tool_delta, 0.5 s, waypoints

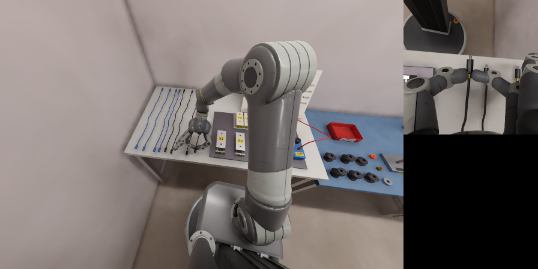R -34 656 334, -18 81 -55, -98 -13 13, 5, tips 0 -17 158, 30 104 173, 0 12 161, -30 102 174. Base. Head 13 57. Camera 1547, 0 84 54, 100 0 0

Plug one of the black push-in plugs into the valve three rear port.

R572420456503500497495t500513492i500505496m500480487r500500500 B500500500
